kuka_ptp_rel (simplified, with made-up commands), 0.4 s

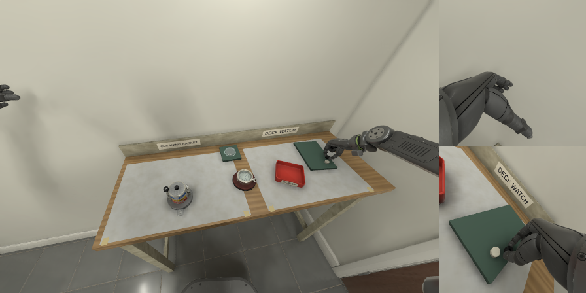R joints 92 68 -114 61 128 -41 -44, 569 -510 29, 0 0 -100, 94 34 0, 5, tips 13 27 105, 13 51 106, 5 37 58, -8 34 52, -17 33 47. L joints 143 105 -114 108 -102 42 -89, 500 501 367, 79 -58 -22, -58 -81 3, 81, tips 13 10 103, 18 -89 104, 3 -90 105, -11 -90 102, -24 -88 86. Torso joints 685. Base. Camera 135 -3 519, 72 -2 -69, -3 -100 0

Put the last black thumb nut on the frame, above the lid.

R: PTP_REL {A1 15.28, A2 7.28, A3 -5.42, A4 15.98, A5 -14.21, A6 1.21, A7 11.81}
R: GRIP(0.0)
R: SET_ring({ring_x -1.0, ring_y 0.9, ring_z -0.5})
R: SET_little({little_x 0.1, little_y 1.0, little_z 0.0})
L: PTP_REL {A1 0.78, A2 0.08, A3 -0.43, A4 0.01, A5 -0.05, A6 0.35, A7 -0.09}
